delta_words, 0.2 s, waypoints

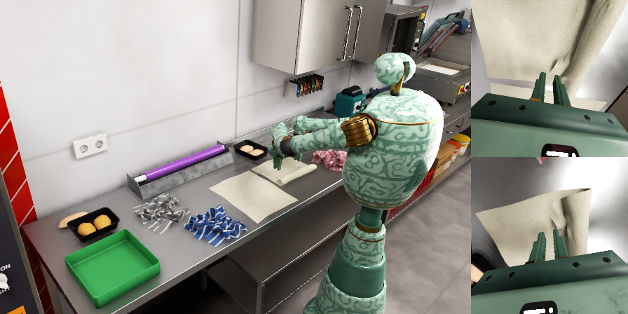R 375 1047 1906, 3 100 -4, 67 -5 -74, 16. L 250 1045 1801, 3 100 -3, 67 -5 -74, 16. Base. Camera 1105, 1 48 88, 100 -3 0

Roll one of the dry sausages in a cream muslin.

R up 8 near 4 tipaway 0 L right 4 up 7 near 1 tipaway 0 B500500500
